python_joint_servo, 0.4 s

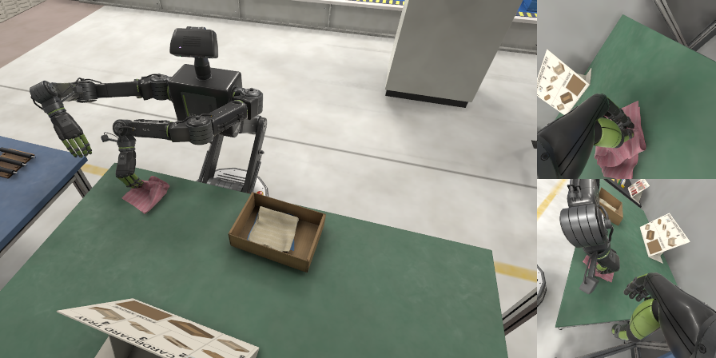R joints 101 59 -68 83 112 -90 -29, 490 -296 180, 0 0 -100, 49 87 0, 59, tips 15 10 125, 21 84 125, 4 84 126, -12 85 121, -27 87 109. L joints 101 -13 -95 71 65 -97 82, 495 -126 31, -2 23 -97, -100 -8 0, 0, tips 13 -40 125, 20 -52 126, 4 -51 126, -12 -47 122, -28 -49 109. Torso joints 242. Base. Camera 1189 666 1014, -65 -22 -73, -30 95 -2
right.servo_j([1.756, 1.024, -1.178, 1.441, 1.952, -1.571, -0.509])
right.gripper.move(0.059)
right.move_thumb(0.015, 0.010, 0.125)
right.move_index(0.021, 0.084, 0.125)
right.move_middle(0.004, 0.084, 0.126)
right.move_ring(-0.012, 0.085, 0.121)
right.move_little(-0.027, 0.087, 0.109)
left.servo_j([1.766, -0.234, -1.652, 1.234, 1.135, -1.689, 1.438])
left.gripper.move(0.000)
left.move_thumb(0.013, -0.040, 0.125)
left.move_index(0.020, -0.052, 0.126)
left.move_middle(0.004, -0.051, 0.126)
left.move_ring(-0.012, -0.047, 0.122)
left.move_little(-0.028, -0.049, 0.109)
torso.move(0.242)
base.move(0.000, 0.000, 0.000)

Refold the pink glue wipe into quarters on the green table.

right.gripper.move(0.060)
right.move_thumb(0.015, 0.009, 0.125)
left.servo_j([1.818, -0.130, -1.568, 1.331, 1.162, -1.704, 1.422])
left.move_thumb(0.016, -0.058, 0.118)
left.move_index(0.020, -0.040, 0.121)
left.move_middle(0.004, -0.046, 0.123)
